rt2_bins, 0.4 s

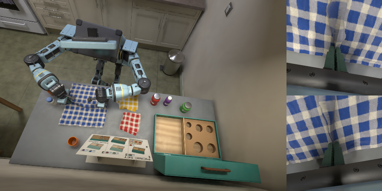R 572 -111 34, -1 5 -100, 99 13 0, 3. L 534 146 34, 0 -6 -100, -99 -13 1, 3. Base. Camera 899 404 1111, -44 3 -90, -20 97 13

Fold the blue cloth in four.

0 128 127 170 120 127 128 255 128 129 170 136 130 128 243 128 128 128
